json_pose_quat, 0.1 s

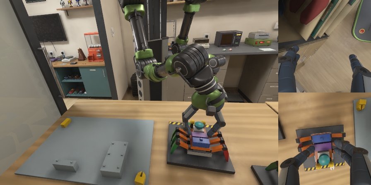R 618 -256 965, 6 -17 -98, -64 -76 10, 49, tips 0 -34 145, 12 32 146, -12 32 147. L 330 221 798, 42 0 -91, -91 0 -42, 126, tips 0 75 145, 12 -74 147, -12 -74 147. Base. Camera 841 -559 1312, -80 35 -48, 44 89 -8
{"right": {"position": [0.618, -0.256, 0.965], "rotation": [0.071, 0.937, -0.336, 0.055], "gripper": 0.049, "thumb": [0.000, -0.034, 0.145], "index": [0.012, 0.032, 0.146], "middle": [-0.012, 0.032, 0.147]}, "left": {"position": [0.330, 0.221, 0.798], "rotation": [0.151, -0.691, 0.690, -0.152], "gripper": 0.126, "thumb": [0.000, 0.075, 0.145], "index": [0.012, -0.074, 0.147], "middle": [-0.012, -0.074, 0.147]}, "base": [0.000, 0.000, 0.000]}

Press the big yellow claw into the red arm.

{"right": {"position": [0.617, -0.310, 0.985], "rotation": [0.059, 0.935, -0.349, 0.036], "gripper": 0.044, "thumb": [0.000, -0.035, 0.145], "index": [0.012, 0.027, 0.146], "middle": [-0.012, 0.027, 0.147]}}
